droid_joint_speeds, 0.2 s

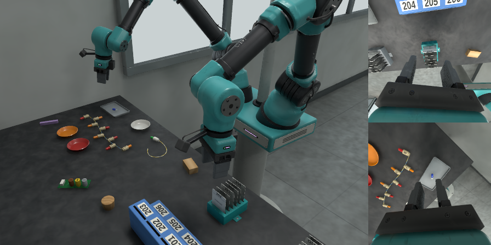R joints 3 28 109 -41 42 65, 612 -376 167, 12 -12 -99, -62 -78 2, 28. L joints 8 26 99 -24 53 -5, 598 425 204, 3 -1 -100, -20 -98 1, 56. Camera 995 898 693, -47 -72 -51, -84 54 0

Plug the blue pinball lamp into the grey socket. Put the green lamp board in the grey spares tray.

[0.09, 0.12, 0.42, -0.80, -0.39, 1.29, 0.70, -0.30, 0.34, -0.23, -0.02, -0.02, 0.14, 0.40]
